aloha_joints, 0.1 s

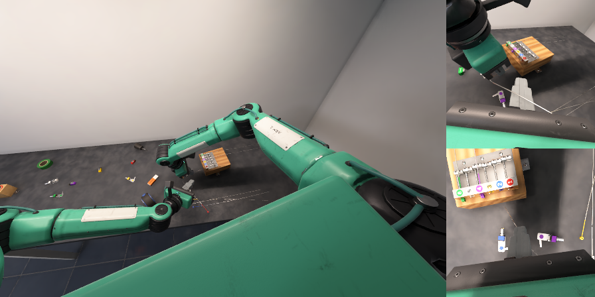R joints 74 4 -111 75 74 -86 -11, 552 -19 52, -1 -37 -93, -100 3 0, 0. L joints 64 33 -119 120 155 53 98, 460 -6 114, 65 -60 -47, -68 -73 0, 0. Torso joints 806. Base. Head -22 51. Camera 126 -27 750, 57 -24 -78, -38 -93 0
[1.117, 0.572, -2.080, 2.089, 2.709, 0.930, 1.709, 0.00, 1.287, 0.078, -1.935, 1.312, 1.296, -1.508, -0.190, 0.00, 0.806, 0.000, 0.000, 0.000, -0.386, 0.898]

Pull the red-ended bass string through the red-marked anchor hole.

[1.117, 0.571, -2.080, 2.089, 2.710, 0.930, 1.709, 0.00, 1.303, 0.103, -1.917, 1.355, 1.297, -1.505, -0.181, 0.00, 0.806, 0.000, 0.000, 0.000, -0.386, 0.897]
